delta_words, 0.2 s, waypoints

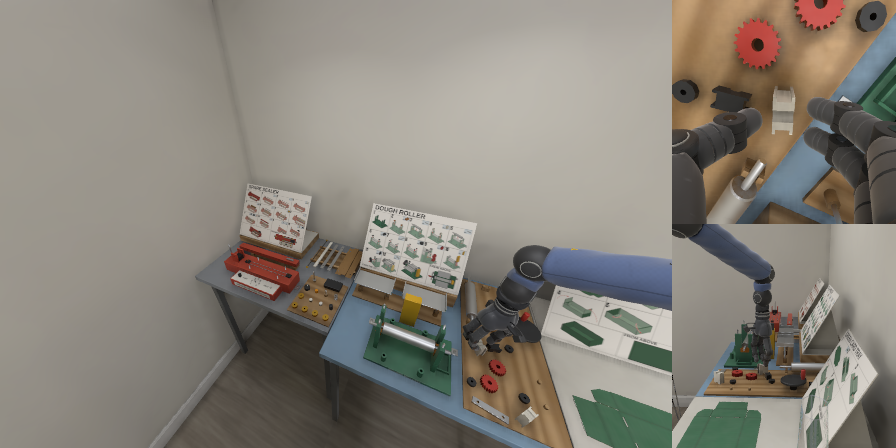R 494 756 410, -1 100 0, -100 -1 -9, 39, tips 0 -32 176, 15 30 178, -15 30 178. Base. Camera 829, 0 56 83, 100 1 0

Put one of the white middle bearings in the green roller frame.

R right 1 down 20 away 1 tipaway 0 close 7t500504500i500496500m500495500
